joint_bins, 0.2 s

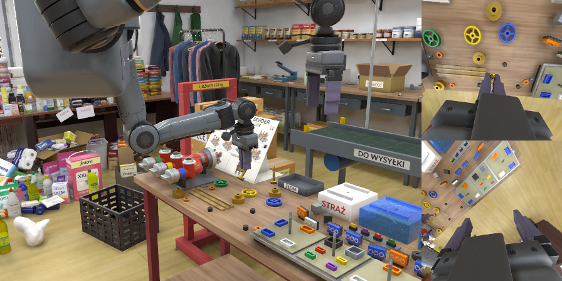R joints 115 15 -113 86 -75 26 160, 529 -78 453, 0 0 -100, 0 -100 0, 94. L joints 5 3 16 98 -6 -100 11, 454 376 163, 5 5 -100, 38 -93 -3, 9. Torso joints 657. Base. Camera 160 -923 606, 13 96 -25, 99 -13 -2

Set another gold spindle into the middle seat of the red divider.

128 128 128 128 128 128 128 255 115 151 113 137 151 125 178 1 128 128 128 128
